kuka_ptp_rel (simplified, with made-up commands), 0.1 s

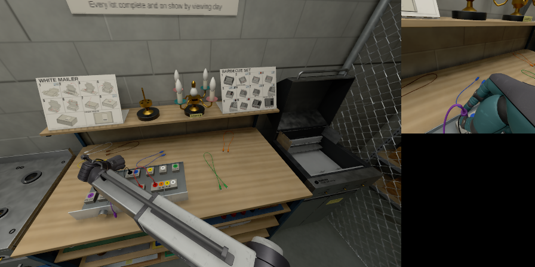R joints -48 90 210 -46 -71 120, 678 502 177, 45 34 -83, 61 -79 0, 0, tips 12 40 123, 17 62 122, 6 33 73, -8 29 66, -17 31 59. Torso joints 692. Base. Camera 38 153 825, 77 -18 -61, -23 -97 0

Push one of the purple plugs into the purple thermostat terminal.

PTP_REL {A1 -1.60, A2 -0.66, A3 -13.2, A4 -0.49, A5 -0.71, A6 1.67}
GRIP(0.1)
SET_index({index_x -0.7, index_y 1.4, index_z 0.3})
